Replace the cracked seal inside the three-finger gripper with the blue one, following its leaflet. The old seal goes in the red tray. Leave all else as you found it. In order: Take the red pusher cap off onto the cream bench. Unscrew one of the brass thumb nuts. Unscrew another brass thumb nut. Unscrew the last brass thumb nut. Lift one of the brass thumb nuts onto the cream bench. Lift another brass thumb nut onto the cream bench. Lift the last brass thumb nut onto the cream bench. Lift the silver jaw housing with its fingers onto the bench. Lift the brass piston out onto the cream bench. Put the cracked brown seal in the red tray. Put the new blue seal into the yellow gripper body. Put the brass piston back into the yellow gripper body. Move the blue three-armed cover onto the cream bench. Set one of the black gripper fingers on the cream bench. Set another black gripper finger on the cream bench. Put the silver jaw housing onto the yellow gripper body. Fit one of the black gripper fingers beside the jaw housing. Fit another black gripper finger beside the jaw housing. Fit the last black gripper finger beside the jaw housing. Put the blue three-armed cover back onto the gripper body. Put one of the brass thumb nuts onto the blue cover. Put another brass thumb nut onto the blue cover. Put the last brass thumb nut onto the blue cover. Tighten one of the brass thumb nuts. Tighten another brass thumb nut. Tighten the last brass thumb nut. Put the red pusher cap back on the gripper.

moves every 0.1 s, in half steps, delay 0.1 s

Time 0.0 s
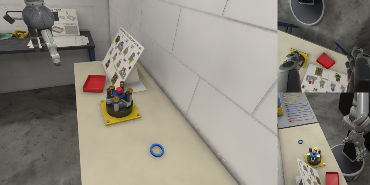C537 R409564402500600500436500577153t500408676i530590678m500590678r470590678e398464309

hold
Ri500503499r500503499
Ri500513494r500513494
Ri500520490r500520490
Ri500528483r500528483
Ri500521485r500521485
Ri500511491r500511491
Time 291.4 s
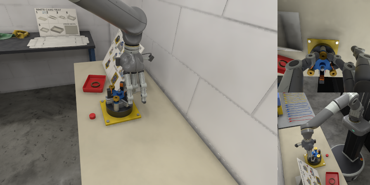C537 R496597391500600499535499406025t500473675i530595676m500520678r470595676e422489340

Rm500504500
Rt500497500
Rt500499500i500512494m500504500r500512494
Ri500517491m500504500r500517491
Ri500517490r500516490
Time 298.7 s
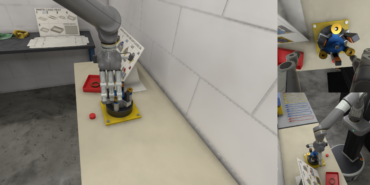C537 R472598394500600500519500402153t500410676i530623659m500589677r470624658e406481338

R557500458m500495502
R565500501m500501500
R548500552m500504499
R510502547
R480500516
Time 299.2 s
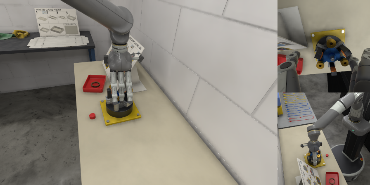C537 R483598397500600499518499402153t500410676i530623659m500586679r470624658e413487342

R470496491
R462500485
R452500498m500501499
R448496507
R455498504m500488505
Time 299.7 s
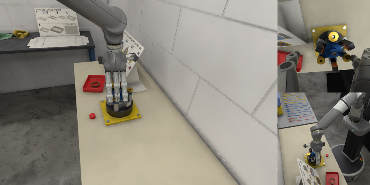C537 R475598395500600500519500402153t500410676i530623659m500600673r470624658e409482339

R470500491m500483507
R517500466m500484506
R558500457m500495502
R565500501m500501499
R548500552m500504499
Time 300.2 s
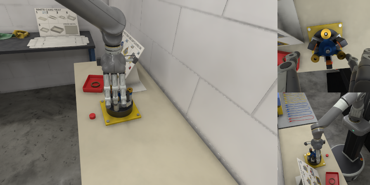C537 R482598391500600500518500402151t500410676i530623659m500584679r470624658e411483338

R510502547
R480502516
R469498492
R464498486
R453498496m500499500
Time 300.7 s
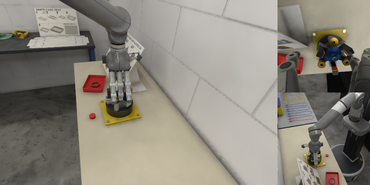C537 R481598395501600500520500402153t500410676i530623659m500593676r470624658e411484340

R450498508m500493502
R455500504m500487505
R470500491m500483507
R517500466m500484506
R558500457m500495502
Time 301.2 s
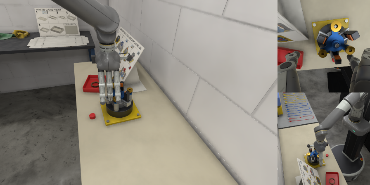C537 R474598392500600500518500402151t500410676i530623659m500584679r470624658e407481337

R565500501m500501499
R548500552m500504499
R509502549
R480500516
R470496491
